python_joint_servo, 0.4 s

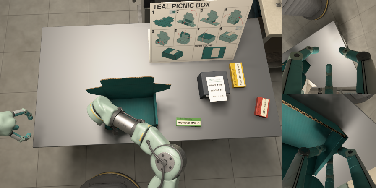R joints 102 23 -112 83 -100 79 124, 584 -99 55, 9 10 -99, -1 100 10, 8, tips 0 -17 145, 7 7 143, -7 7 143. L joints 106 42 -99 91 -101 100 107, 534 206 156, 0 -21 -98, 0 98 -21, 60, tips 0 38 147, 33 -19 147, -33 -19 147. Torso joints 334. Base. Camera 419 -253 1016, 25 -1 -97, -5 -100 0
right.servo_j([1.784, 0.394, -1.960, 1.449, -1.746, 1.371, 2.172])
right.gripper.move(0.008)
right.move_thumb(0.000, -0.017, 0.145)
right.move_index(0.007, 0.007, 0.143)
right.move_middle(-0.007, 0.007, 0.143)
left.servo_j([1.849, 0.737, -1.719, 1.582, -1.767, 1.749, 1.859])
left.gripper.move(0.060)
left.move_thumb(0.000, 0.038, 0.147)
left.move_index(0.033, -0.019, 0.147)
left.move_middle(-0.033, -0.019, 0.147)
torso.move(0.334)
base.move(0.000, 0.000, 0.000)

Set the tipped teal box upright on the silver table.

right.servo_j([1.875, 0.412, -1.940, 1.488, -1.711, 1.449, 2.151])
right.gripper.move(0.038)
right.move_thumb(0.000, -0.032, 0.145)
right.move_index(0.023, 0.015, 0.145)
right.move_middle(-0.025, 0.015, 0.145)
left.servo_j([1.849, 0.737, -1.719, 1.584, -1.767, 1.749, 1.860])
left.gripper.move(0.061)
left.move_index(0.034, -0.019, 0.147)
left.move_middle(-0.032, -0.019, 0.147)
